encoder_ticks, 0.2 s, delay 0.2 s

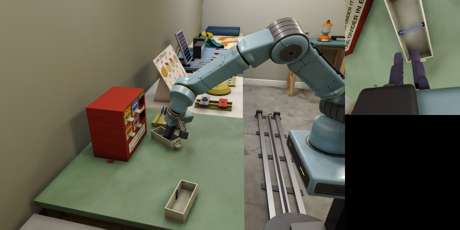R joints -36 49 -34 89 10 37 37, 676 112 69, 33 -18 -93, -71 -70 -12, 14. Torso joints 505. Base. Camera 522 917 552, 15 -88 -45, -99 -16 -1
1642,2601,1659,3065,2159,2467,2473,14,505,0,0,2048

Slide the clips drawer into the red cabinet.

1612,2630,1642,3051,2100,2463,2439,14,505,0,0,2048
